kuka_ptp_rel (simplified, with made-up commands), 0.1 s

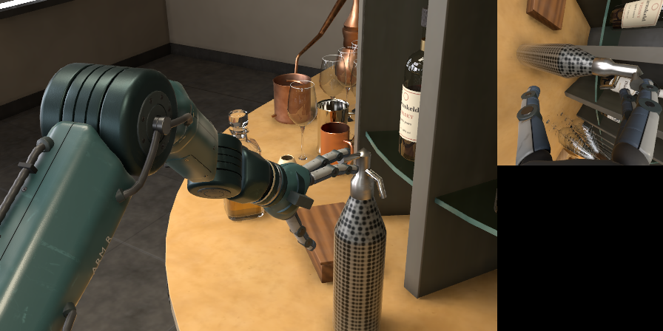R joints -54 -51 51 84 -103 26 124, 99 668 281, 23 79 -57, 17 54 82, 106, tips 0 -64 122, 10 79 114, -10 62 123. Torso joints 896. Camera 474 -1 744, -54 70 -46, 81 59 -5

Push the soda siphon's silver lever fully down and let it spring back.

PTP_REL {A1 -1.41, A2 1.81, A3 -1.92, A4 0.70, A5 2.36, A6 -0.43, A7 -2.88}
GRIP(90.4)
